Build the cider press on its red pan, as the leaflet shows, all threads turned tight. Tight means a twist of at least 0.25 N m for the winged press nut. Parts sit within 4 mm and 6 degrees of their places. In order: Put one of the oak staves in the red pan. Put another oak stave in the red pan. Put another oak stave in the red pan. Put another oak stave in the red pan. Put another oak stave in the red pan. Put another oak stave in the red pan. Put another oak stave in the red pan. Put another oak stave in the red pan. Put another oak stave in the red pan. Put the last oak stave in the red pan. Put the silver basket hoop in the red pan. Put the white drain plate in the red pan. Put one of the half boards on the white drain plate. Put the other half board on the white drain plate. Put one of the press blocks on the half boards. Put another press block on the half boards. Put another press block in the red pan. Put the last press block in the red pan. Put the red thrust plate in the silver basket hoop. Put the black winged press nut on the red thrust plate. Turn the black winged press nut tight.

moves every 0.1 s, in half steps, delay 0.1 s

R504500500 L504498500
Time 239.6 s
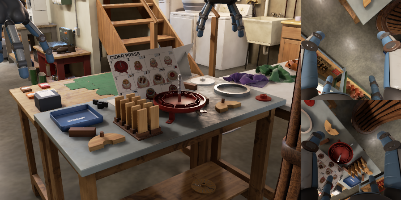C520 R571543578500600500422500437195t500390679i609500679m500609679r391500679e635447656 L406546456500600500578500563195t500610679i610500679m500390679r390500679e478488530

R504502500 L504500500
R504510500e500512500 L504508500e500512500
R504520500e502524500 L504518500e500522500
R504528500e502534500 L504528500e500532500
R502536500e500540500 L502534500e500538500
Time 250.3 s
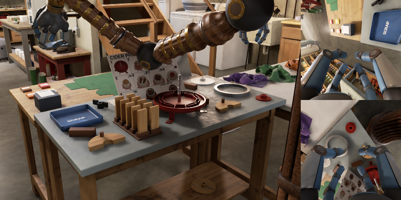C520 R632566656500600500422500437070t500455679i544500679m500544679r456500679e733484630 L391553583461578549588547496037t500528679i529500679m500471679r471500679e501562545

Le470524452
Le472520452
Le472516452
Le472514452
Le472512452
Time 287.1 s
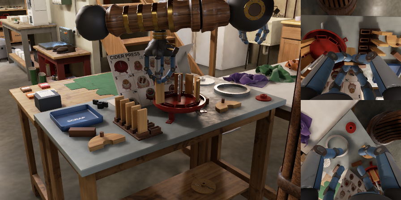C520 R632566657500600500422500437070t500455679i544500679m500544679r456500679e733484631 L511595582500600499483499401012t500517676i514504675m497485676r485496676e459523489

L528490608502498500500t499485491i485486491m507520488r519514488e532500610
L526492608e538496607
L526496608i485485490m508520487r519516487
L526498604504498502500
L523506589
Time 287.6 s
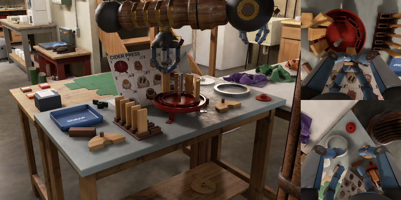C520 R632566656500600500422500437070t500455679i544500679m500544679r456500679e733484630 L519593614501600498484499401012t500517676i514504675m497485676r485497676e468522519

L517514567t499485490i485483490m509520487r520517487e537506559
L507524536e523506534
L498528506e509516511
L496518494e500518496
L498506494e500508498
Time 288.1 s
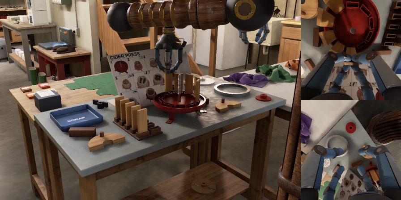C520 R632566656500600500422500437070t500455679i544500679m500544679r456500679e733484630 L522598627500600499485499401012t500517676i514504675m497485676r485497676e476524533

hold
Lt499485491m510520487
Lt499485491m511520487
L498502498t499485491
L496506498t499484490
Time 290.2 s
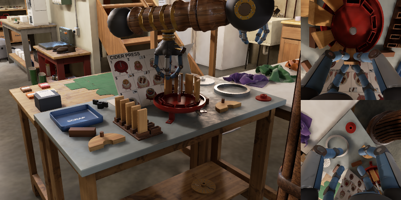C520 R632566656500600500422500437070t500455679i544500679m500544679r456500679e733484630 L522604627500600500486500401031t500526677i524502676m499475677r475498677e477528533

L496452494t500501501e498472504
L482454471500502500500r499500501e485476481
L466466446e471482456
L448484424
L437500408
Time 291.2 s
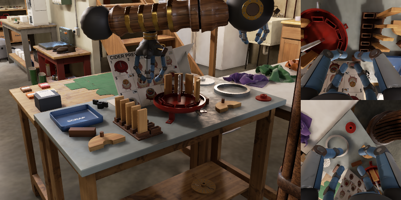C520 R632566656500600500422500437070t500455679i544500679m500544679r456500679e733484630 L498599592500600501483501401037t500528679i529500679m499472679r471499679e461524498

L435526405r500501500e488512399
L435528407e495512402
L439530410500502500500e499508404
L453530429
L468526452
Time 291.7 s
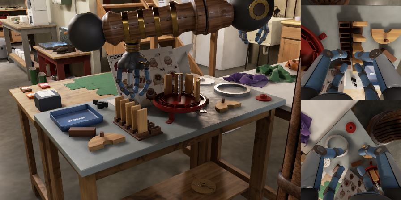C520 R632566656500600500422500437070t500455679i544500679m500544679r456500679e733484630 L481607567500600501482501402037t500528679i529500679m499472679r471500679e458527467

L484516475
L495504492
hold
hold
L502506500498502502500
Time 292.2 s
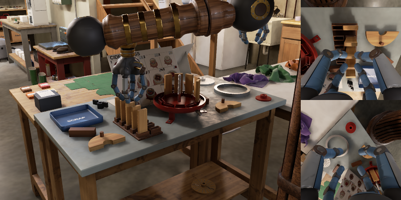C520 R632566656500600500422500437070t500455679i544500679m500544679r456500679e733484630 L478610563500600500482500402037t500528679i529500679m499472679r471500679e459529460

L504514500t500498500i497500500m501502500r503500500
L504528500t500498499i496500498m501503499r504500498
L502538498t500493497i489500495m500510496r511500495
L500526498t500496500i496500500m500504500r504500500
L500508498t500492501i492500501m500507501r507500501
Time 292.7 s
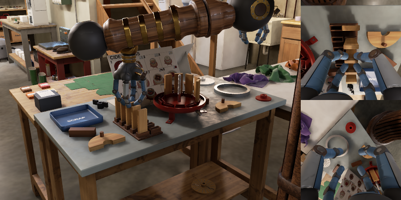C520 R632566656500600500422500437070t500455679i544500679m500544679r456500679e733484630 L478617563500600499481499402027t500524677i522500676m500477677r477500676e459532461

Lt500502501i501500501m500499501r498500501
Lt500492495i487500493m500513493r513500493
Lt500486491i479499486m500522486r521500486
L502494498t500484491i477499486m501524486r523500487
L502470498i481497488m503519489r519503489
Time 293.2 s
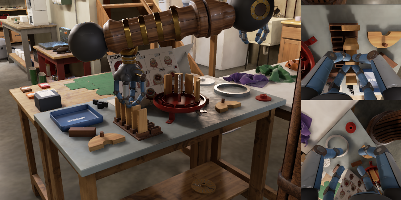C520 R632566656500600500422500437070t500455679i544500679m500544679r456500679e733484630 L478617563499600500481499402013t500518676i515503675m497485675r484497674e460533461

L504444500i484494490r517506490e494468506
L525436506i485492491m505517490r517507490e493462519
L549440516i485491491r517508490
L576450526500498498500
L593460533i485490490m505517489r517509489
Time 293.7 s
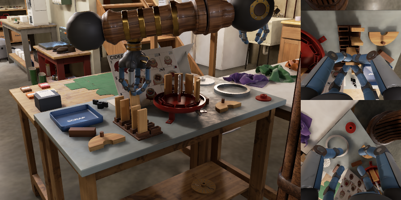C520 R632566656500600500422500437070t500455679i544500679m500544679r456500679e733484630 L486603566499600500481500402012t500517675i514505674m497485675r485496674e458526464

L601466537500498500500e500490580
L603470536i485489490m506517489r517510489e502484586
L603474534500498500500
L605478534500498498500i485488490r517511489
L605480536500498498500
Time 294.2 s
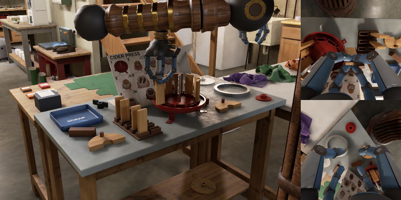C520 R632566656500600500422500437070t500455679i544500679m500544679r456500679e733484631 L514594577499600500483499401012t500517675i514505674m497485675r485497674e459523486

L603482536i485487490m507517489r517513489e526496602
L603488534500498498500e529498598
L599496533i485486490m508517489r517514489e533504592
L580510526e532514574
L555524518i485485491r517515489e526518552
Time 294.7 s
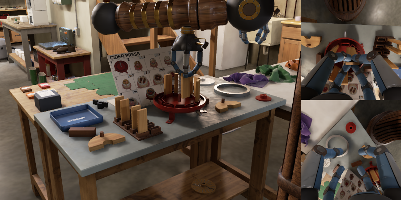C520 R632566656500600500422500437070t500455679i544500679m500544679r456500679e733484630 L542592588499600499485499401012t500517675i514504674m497485675r485497674e466522514

L527532506
L506530500i485484490m509517489r517516488
L498516496
Li485483490
hold
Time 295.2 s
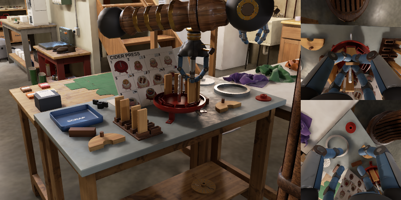C520 R632566656500600500422500437070t500455679i544500679m500544679r456500679e733484631 L547598589500600499485499401012t500517675i514504674m497485675r485497675e470527521

hold
L502502500500500502500
L504508500500500504500t499487492m510517489
L502514498500500504500
L502516498
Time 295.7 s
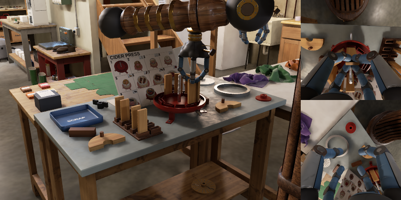C520 R632566656500600500422500437070t500455679i544500679m500544679r456500679e733484630 L548600590498600499485499401012t500517675i514504674m497485675r485497674e470527522

L502510498
L500502496t499487493m511517489
hold
hold
L500510498t499490494i487491492m504513492r514508491
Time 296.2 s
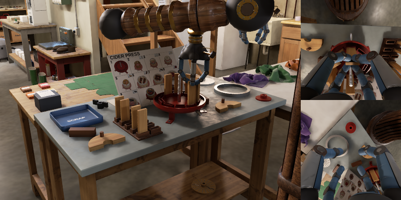C520 R632566656500600500422500437070t500455679i544500679m500544679r456500679e733484630 L548602590498600499485499401012t500517676i514504674m498485675r485497675e471528523

L500520498t500497498i496496498m503505498r505504498
Lt500501500i501500500m500499500r499500500
Lt500502500i502500500
Lt500502500i502499500m501498500r498501500
Lt500502500i502499500m501498500r498501500
L500496496t500505500i507498501m501493500r494502500
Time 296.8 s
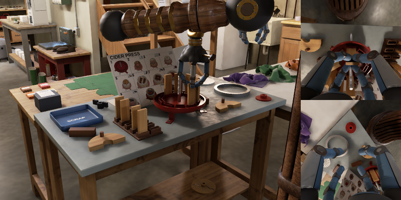C520 R632566656500600500422500437070t500455679i544500679m500544679r456500679e733484630 L548605590498600499485499401017t500520676i516505675m497483675r483496675e471530522

L500490498t500509502i511496503m502489502r490503502
L500470498i511496503m502490503r490503503
L496454496t500504502i506497503m502494503r494502503e496472500
L469454490i503499502e484466479
L439466485i501499501
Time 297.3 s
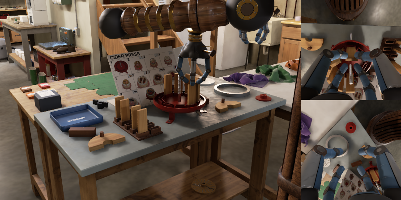C520 R632566656500600500422500437070t500455679i544500679m500544679r456500679e733484630 L548599590497600499485499401037t500529678i528501678m499472678r472499678e470526522

L410484477500500498500
L392500472
L384512473500502500500e469500408
L386518474500502500500e475498414
L388520474e482504419
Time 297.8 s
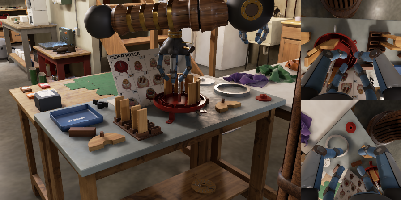C520 R632566656500600500422500437070t500455679i544500679m500544679r456500679e733484630 L523596584499600499484499401037t500529679i529500679m500471679r472500678e462524501

L388522474502500500500e486506419
L388524472502502500500e490506427
L386526472e493506434
L388528474e498512446
L394528476e499508454
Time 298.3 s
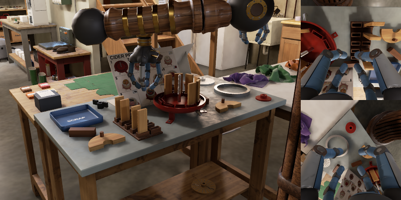C520 R632566656500600500422500437070t500455679i544500679m500544679r456500679e733484630 L491602577500600500482500402037t500529679i529500679m500471679r472500678e458525478

L418530480
L445528484502502500500
L473514492
L494504496500500502500
hold
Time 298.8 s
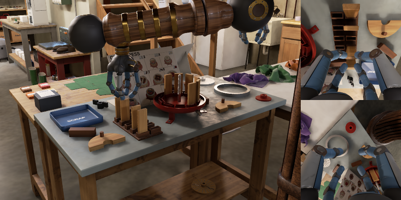C520 R632566656500600500422500437070t500455679i544500679m500544679r456500679e733484630 L471610573501600501482501402037t500529679i529500679m500471679r472500678e458528469

hold
hold
L500498498
L500502498
L500508498
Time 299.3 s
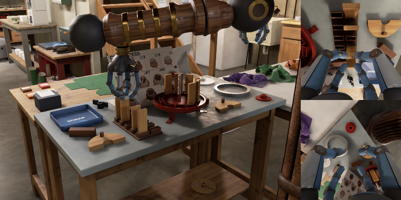C520 R632566656500600500422500437070t500455679i544500679m500544679r456500679e733484630 L471610573500600500482500402037t500529679i529500679m500471679r472500678e458528469

L500520498t500496500i496500500m500504500r504500500
L500536498t500496498i493500497m500506497r506500497
L500534498t500499500i498500500m500501500r501500500
L500516498t500495501i495500501m500505501r504500501
Lt500491502i492500502m500508502r508500502
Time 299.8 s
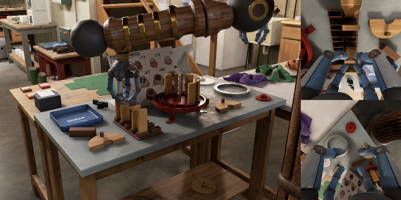C520 R632566656500600500422500437070t500455679i544500679m500544679r456500679e733484630 L471617573500600500482500402030t500525678i524500677m500476677r476500677e459532470

L502498496t500498499i496500498m500504498r503500499
Lt500489494i483500491m500516492r516500492
Lt500484490i475500485m501524485r524501485
L500482498t500481490i475499485m502525486r525501485e499486508
L500456498t500484491i479496487m504521487r522505487e496472506
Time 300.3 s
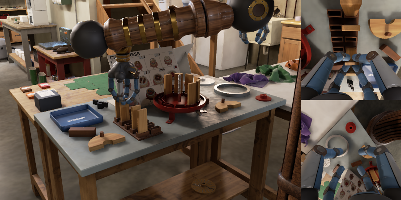C520 R632566656500600500422500437070t500455679i544500679m500544679r456500679e733484630 L471617573500600500482500402014t500517677i515503676m497484676r483497676e459533469

L511438507500496500500i482492489m505520488r521507488e495466514
L526438522500488500500i482491489r521508487
L545446543500480500500r521509487
L563456559500472500500
L569466569500468500500i482489489m506521488r521511487e507488588
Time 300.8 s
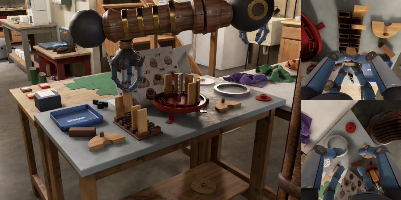C520 R632566656500600500422500437070t500455679i544500679m500544679r456500679e733484630 L476603578500600500490500400011t500516676i513505675m497485676r485496676e458525475

L574472571500468500500e511486593
L576476571500468498500e517496595
L576478571500468498500i482487489m507520487r521513486e521498593
L576482571500466500500
L576484571502466500500
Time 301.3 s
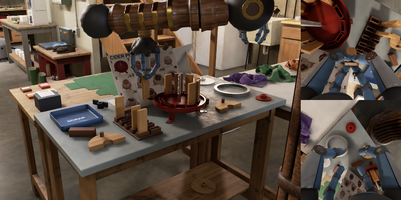C520 R632566656500600500422500437070t500455679i544500679m500544679r456500679e733484630 L497595599500600499522499402011t500516677i513505676m497485676r484496676e462523501

L569492563502470500500t499485491i482485488r521514486e532504582
L556504550502476500500e529504566
L536516531502484500500t499485491i482484488m508520487r521516486
L515524511
L500522498
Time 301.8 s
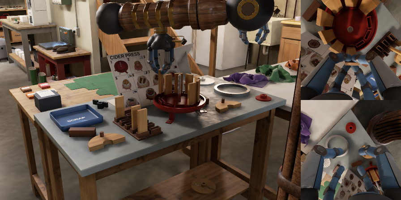C520 R632566657500600500422500437070t500455679i544500679m500544679r456500679e733484630 L513595615500600499546500411011t500516677i513504676m497485676r484496676e469524521

Lt499485491i482483488m509520487r521517485
hold
L502498498
hold
hold
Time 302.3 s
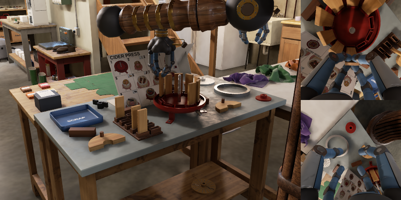C520 R632566656500600500422500437070t500455679i544500679m500544679r456500679e733484630 L513598615500600500546500411011t500516677i513504676m497485676r484497676e469526521

L500502498
L500506498t499485491i482482488m510520487
L500512498t499485491m511520487
L500516496t499485491
L500510496t499485491
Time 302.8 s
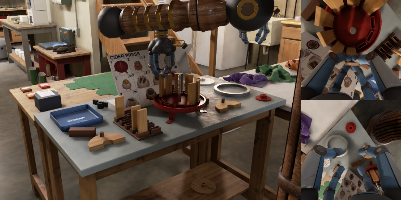C520 R632566656500600500422500437070t500455679i544500679m500544679r456500679e733484630 L514600616500600500546500411011t500516677i513504676m497485676r484497676e470527521

L500502496t498485491
Lt498485491
Lt498485491m512520487
Lt498485491
Lt498485491
L500504498t499492496i490494495m504511494r512506494
L500516498t500500501i499500500m500501500r501500500
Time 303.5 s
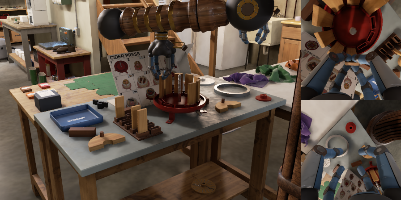C520 R632566656500600500422500437070t500455679i544500679m500544679r456500679e733484630 L514602616500600500546500411011t500516677i513504676m497485676r484497676e470528521

L500518496t500501500i501500500m500499500r499500500
L500506496t500501499i502499499m500498499r499501499
Lt500502499i502499499m501498499r498501499
Lt500502500i503499500m501498500r498501500
L500496498t500509501i511497502m502491501r491503501
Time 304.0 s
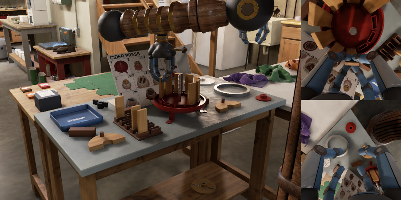C520 R632566656500600500422500437070t500455679i544500679m500544679r456500679e733484630 L514605616500600500546500411017t500519677i516505676m496482676r482496676e470530521

L500494498t500510501i514495503m503489502r488504502
L502480496t500507501i510496502m503491502r492503502e500484506
L502460496
L493450483500506500500
L478458453498514500500
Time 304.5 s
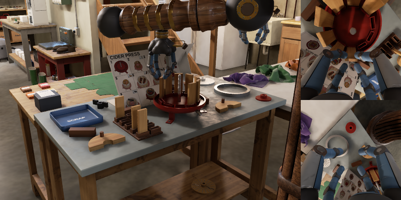C520 R632566656500600500422500437070t500455679i544500679m500544679r456500679e733484630 L514599615500600500546500411037t500529678i528501678m500472678r471499679e470526521

L464476422500522500500r500501500e469486432
L450498399500530500500e463494405
L445512388500534500500e466502392
L447520386498534498500e471512384
L447526386498532498500e479510383
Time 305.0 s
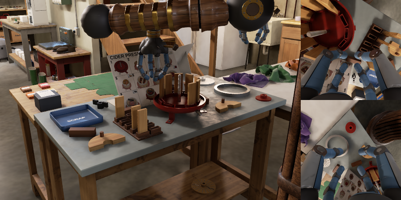C520 R632566656500600500422500437070t500455679i544500679m500544679r456500679e733484630 L502596591499600501521501402037t500529679i528500678m500472679r472500679e461523498

L447530388498532500500
L450532389498534500500
L450532391498532500500e501510386
L455534405498528500500e505500401
L467534428500522500500
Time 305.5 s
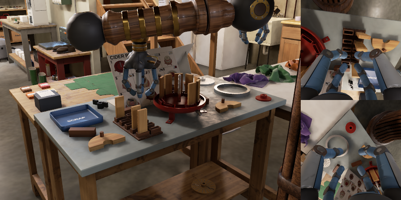C520 R632566656500600500422500437070t500455679i544500679m500544679r456500679e733484630 L488605561500600500490500401037t500529679i528500678m500472679r472500679e458526464

L481526457498514500500
L493510483
hold
L502498500500498500500
hold
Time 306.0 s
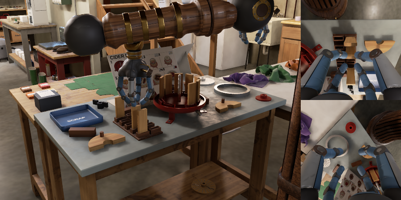C520 R632566656500600500422500437070t500455679i544500679m500544679r456500679e733484630 L484610553500600500481500402037t500529679i528500678m500472679r472500679e460527452

L502502498
L502510498
L502522500t500496500i496500500m500504500r504500500
L502536500
L502534498t500491500i491500500m500509500r509500500
